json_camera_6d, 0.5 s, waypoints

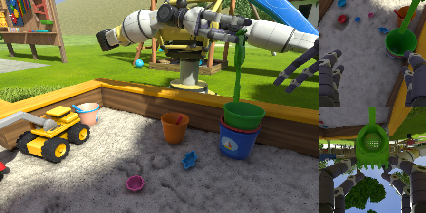R 311 -293 668, 80 40 -45, 58 -33 74, 102, tips 29 -64 234, 29 64 235, -29 43 232, -29 -43 232. L 506 -66 595, -54 82 19, 4 -20 98, 202, tips 29 117 235, 29 -117 235, -29 -117 235, -29 117 234. Camera 599, 0 -92 -39
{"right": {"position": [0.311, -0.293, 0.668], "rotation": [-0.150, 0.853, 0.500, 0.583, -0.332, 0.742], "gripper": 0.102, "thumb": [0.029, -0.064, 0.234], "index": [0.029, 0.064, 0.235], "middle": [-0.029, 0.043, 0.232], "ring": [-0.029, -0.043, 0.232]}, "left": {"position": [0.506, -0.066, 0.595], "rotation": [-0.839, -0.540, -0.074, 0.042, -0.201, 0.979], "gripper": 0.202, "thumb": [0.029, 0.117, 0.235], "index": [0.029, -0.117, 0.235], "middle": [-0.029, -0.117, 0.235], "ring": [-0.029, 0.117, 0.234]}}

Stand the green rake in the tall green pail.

{"right": {"position": [0.349, -0.297, 0.670], "rotation": [-0.132, 0.862, 0.490, 0.583, -0.332, 0.741], "gripper": 0.088, "thumb": [0.029, -0.058, 0.234], "index": [0.029, 0.054, 0.234], "middle": [-0.029, 0.054, 0.234], "ring": [-0.029, -0.054, 0.234]}, "left": {"position": [0.506, -0.067, 0.595], "rotation": [-0.837, -0.542, -0.074, 0.041, -0.198, 0.979], "gripper": 0.202, "thumb": [0.029, 0.117, 0.235], "index": [0.029, -0.117, 0.234], "middle": [-0.029, -0.117, 0.234], "ring": [-0.029, 0.117, 0.234]}}
